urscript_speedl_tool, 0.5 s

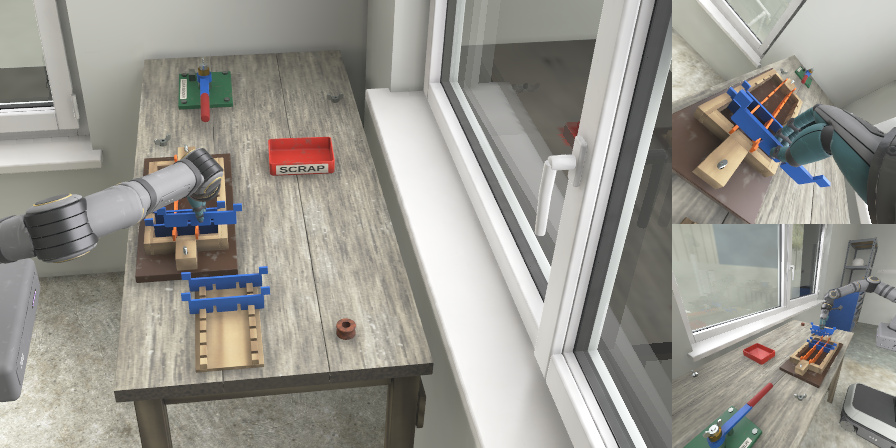R -256 1036 1410, -1 100 8, -13 -8 99, 0, tips 13 32 105, 20 45 105, 6 45 106. Base. Camera 1151, 1 60 80, 100 -1 0

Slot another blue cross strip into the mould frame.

speedl(in_tool([0.043, 0.216, 0.025, 0.00, 0.00, 0.00]), a=5)
rq_move(255)
set_thumb([0.000, 0.000, 0.000])
set_index([0.000, 0.000, 0.000])
set_middle([0.000, 0.000, 0.000])
set_base([0.000, 0.000, 0.000])
